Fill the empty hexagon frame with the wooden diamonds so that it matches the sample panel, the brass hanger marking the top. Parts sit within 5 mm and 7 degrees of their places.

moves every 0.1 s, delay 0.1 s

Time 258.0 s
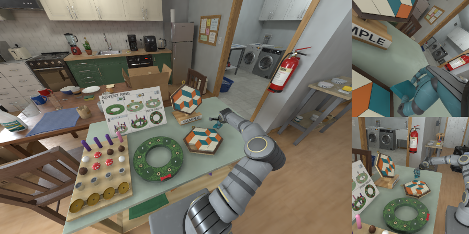C538 R572645404501600502539498592021t514516591i514561591m506537555e566576303

R448501457500525501500
R448500457500525501500e461469489
R448500457500526501500e464475490
R448500457500526501500e468481492
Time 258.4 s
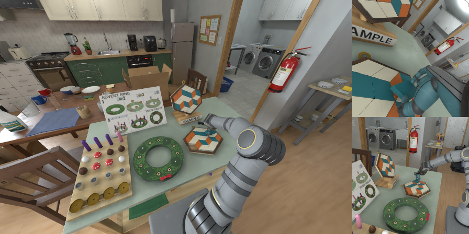C538 R556646389500600503563498577021t514516591i514561591m506537555e552561298

R448500459500525501500e469485494
R449500460500524501500e473489496
R453500463500522502500e477492498
R459500468500519502500e482495500
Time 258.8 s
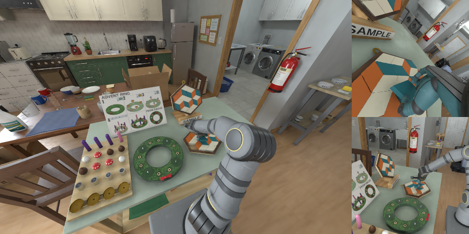C538 R539646375500600504583498556021t514516591i514561591m506537555e541555295

R468503476499514501500
R479508484499509501500
R488510492
hold
